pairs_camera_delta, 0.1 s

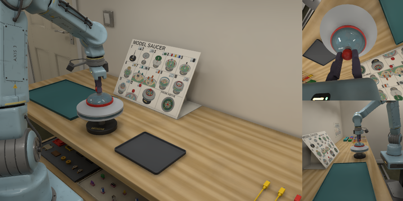R -204 -52 1050, 1 91 41, -37 -38 85, 24. Base. Camera 552, 0 -91 -41

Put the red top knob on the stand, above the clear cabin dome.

position x=+5 y=+3 z=+2 rotation rx=+0.1 ry=+24.5 rz=+11.0 grip=-24 | base forward=+0 left=+0 turn_left=+0.0
